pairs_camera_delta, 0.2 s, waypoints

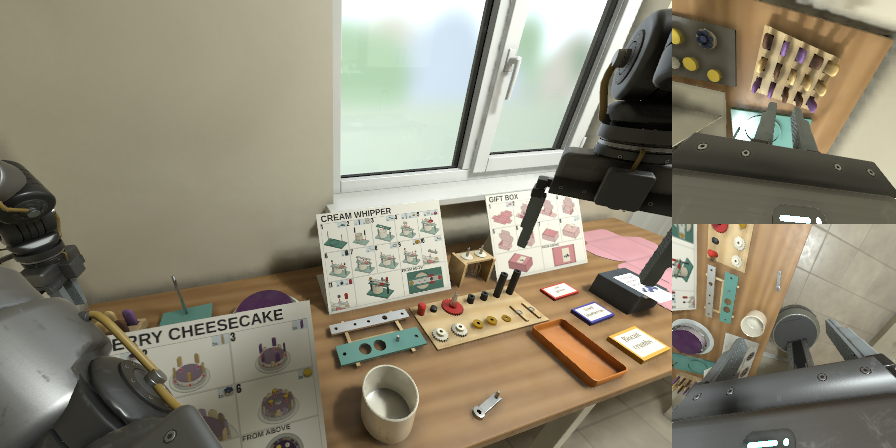R 306 37 332, 0 88 47, 77 30 -57, 110. L -575 177 586, 1 88 47, -25 -46 85, 22. Base. Camera 1358, 0 -88 -47

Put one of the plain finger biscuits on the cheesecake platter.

R: position x=+0 y=+0 z=+1 | L: position x=-11 y=+10 z=+3 rotation rx=+0.1 ry=+1.7 rz=+1.1 | base forward=+0 left=+0 turn_left=+0.0
